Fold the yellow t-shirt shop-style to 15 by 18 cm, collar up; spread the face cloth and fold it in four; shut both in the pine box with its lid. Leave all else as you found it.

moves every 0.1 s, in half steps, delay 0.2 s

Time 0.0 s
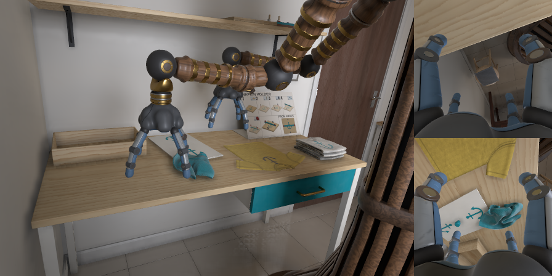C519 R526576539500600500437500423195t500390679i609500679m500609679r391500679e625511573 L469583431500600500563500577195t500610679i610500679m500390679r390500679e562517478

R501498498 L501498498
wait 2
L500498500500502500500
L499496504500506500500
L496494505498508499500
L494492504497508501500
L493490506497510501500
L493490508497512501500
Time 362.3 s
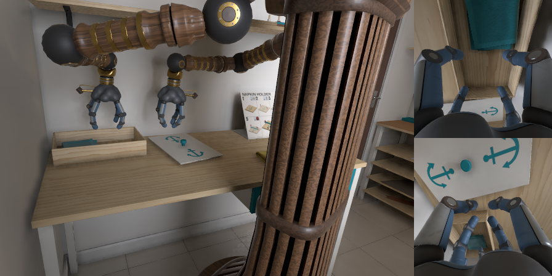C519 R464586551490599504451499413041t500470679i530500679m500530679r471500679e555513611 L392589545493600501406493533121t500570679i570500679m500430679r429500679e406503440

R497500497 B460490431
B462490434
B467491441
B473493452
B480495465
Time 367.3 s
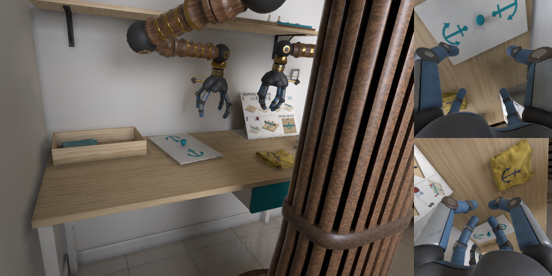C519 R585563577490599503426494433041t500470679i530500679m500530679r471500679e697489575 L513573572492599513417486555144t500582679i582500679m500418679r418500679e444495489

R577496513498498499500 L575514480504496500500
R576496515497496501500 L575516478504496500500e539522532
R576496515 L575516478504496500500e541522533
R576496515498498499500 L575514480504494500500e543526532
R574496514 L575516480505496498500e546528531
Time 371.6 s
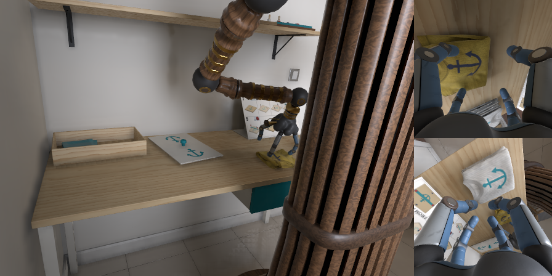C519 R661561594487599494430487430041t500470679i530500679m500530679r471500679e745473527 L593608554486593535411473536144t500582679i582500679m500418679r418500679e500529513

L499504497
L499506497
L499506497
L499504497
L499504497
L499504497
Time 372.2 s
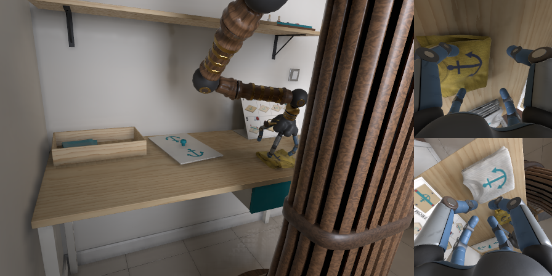C519 R661561594487599494430487430041t500470679i530500679m500530679r471500679e745473527 L593609554486593535411473536144t500582679i582500679m500418679r418500679e500529513

L499504497
L499504497
L499506497
L499506497
L499506497
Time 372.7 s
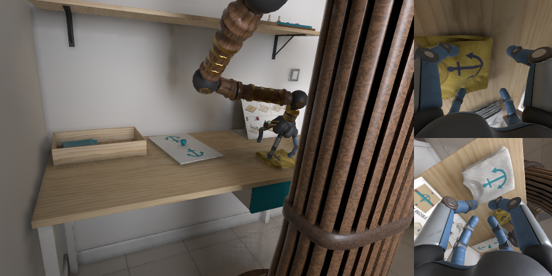C519 R661561594487599494430487430041t500470679i530500679m500530679r471500679e745473527 L593611554486593535411473536144t500582679i582500679m500418679r418500679e500530512

L499504497
L499504497
L499506497
L499506497
L499506497e503496503
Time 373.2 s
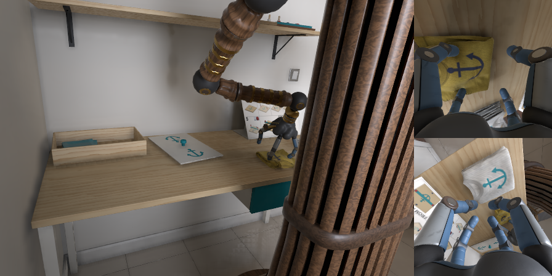C519 R661561594487599494430487430041t500470679i530500679m500530679r471500679e745473527 L593613554486593535411473536144t500582679i582500679m500418679r418500679e500530512

L499506497
L499506497
L499506497
L499498497500500500500
Lm500498501
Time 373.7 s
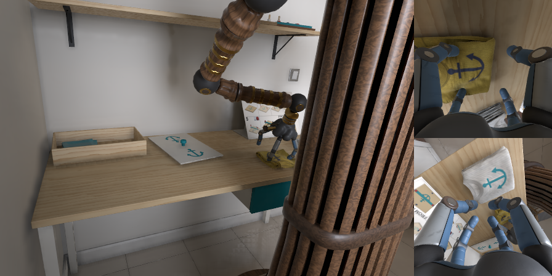C519 R661561594487599494430487430041t500470679i530500679m500530679r471500679e745473527 L593614553486593535411473536143t500582679i582500679m500419679r418500679e501530512

hold
Li502499500
hold
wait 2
L499502497503500499500m501498500
Lm501498499
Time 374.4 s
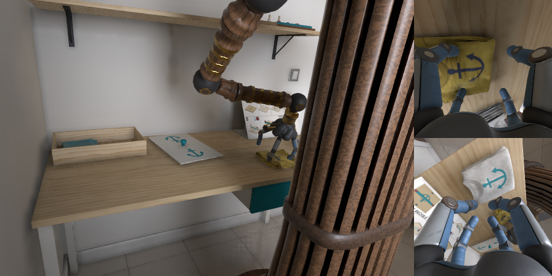C519 R660561594487599494430487430041t500470679i530500679m500530679r471500679e745473527 L593614553486593535411473536144t500582679i582500679m500418679r418500679e501530512

L499502497503500499500
L499504497i502500500
L499504497503500499500
Lm500498500
hold
Li503499501m500497500
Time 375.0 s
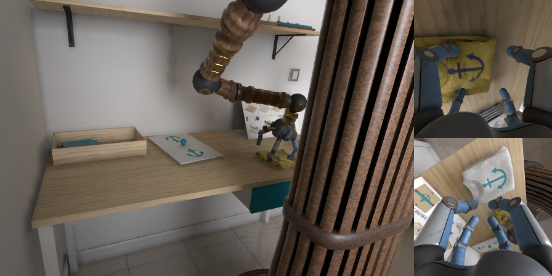C519 R661561594487599494430487430041t500470679i530500679m500530679r471500679e745473527 L593614553487593535410474536144t500582679i582501679m500418679r418500679e500530512

hold
hold
L499504497
Li503498500
hold
hold
Lm501498501
hold
hold
Li504498500
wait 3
Lt500496500i497499500m500502499r505500500
L500504494t500490500i491499500m500508499r510500500
L501506492502500501500t500489500i488499500m500511500r512500500
L500504494t500492500i488499500m500512500r512500500
L500502494t500496500i488499500m500512500r512500500
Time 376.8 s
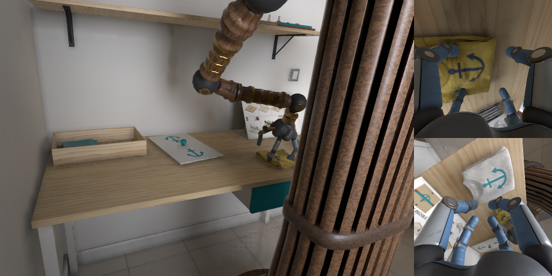C519 R661561594487599494430487430041t500470679i530500679m500530679r471500679e745473527 L593615553487593535411474536137t500577679i579501679m500420679r423500679e500530512

L500502494t500492500i488499500m501512500r512500500
L500502494t500489500i488499500m501512500r512500500
L500502494t500488500i488499500m501512500r512500500
L500502494t500488500i488499500m500512500r512500500
L500500494t500488500i489499500m500512500r505500500
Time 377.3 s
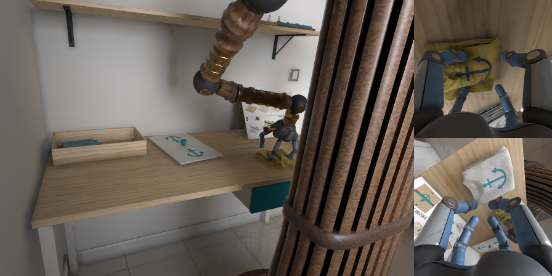C519 R661561594487599494430487430041t500470679i530500679m500530679r471500679e745473527 L593615552487593535411474536106t500564679i562501679m500438679r441500679e501531511

L502500494t500494500i495500500m500505500r505500500
L502502494i500499500m500501500r501500500
L500502494t500496499i494500499m500506499r508500499
L500502494t500498500i499500500m501501500r501500500
L500504494t500497499i497500499m501504499r504500499
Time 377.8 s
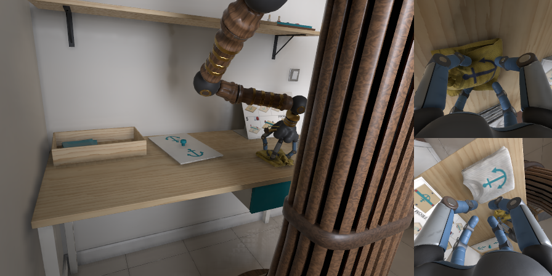C519 R661561594487599494430487430041t500470679i530500679m500530679r471500679e745473527 L594616551487593536411473536080t500550679i550500679m499450679r452500679e501532511

L500504494t500500501i500499500m501500500r498500500
L500504494t500500501i500499501
L500504494t500501500m501499501
L500504494i502498501
L501504492i503497501m502498501
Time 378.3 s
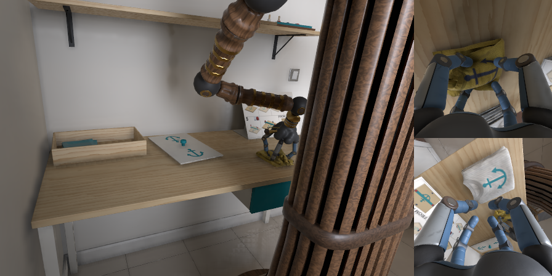C519 R661561594487599494430487430041t500470679i530500679m500530679r471500679e745473527 L594617550487593536411473536074t500547679i546501678m499454678r454500678e502532511

L501504492
L501506492i504497502m502497501
Li505496502m503496501
L501504492m503496502
L501504492i506495502m503495502
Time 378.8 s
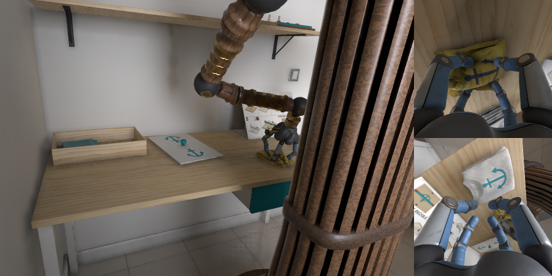C519 R660561594487599494430487430041t500470679i530500679m500530679r471500679e745473527 L594617549487593536411474536073t500548679i545502678m499455678r453500678e502533510

Li507495502m503495502
Lm503494502
Li508495502
Lm504493502
Li508495502
Li509495502
hold
Lm503493501
hold
Li509495502m503493501
